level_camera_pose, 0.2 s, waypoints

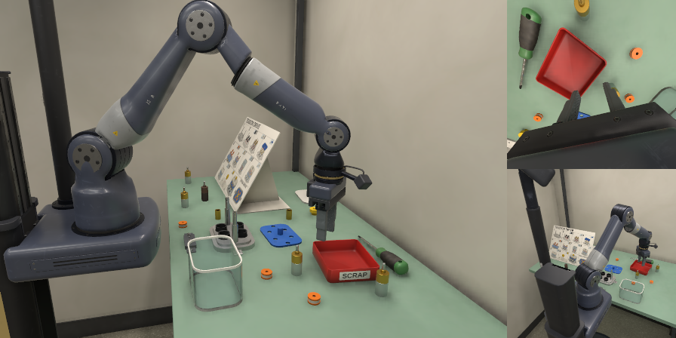R 165 353 750, 0 100 1, -52 0 -86, 45. Base. Camera 1276, 0 27 96, 100 0 0
R541588438500600501448500414045 B500500500

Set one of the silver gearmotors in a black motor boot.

R551587429500600500448501415045
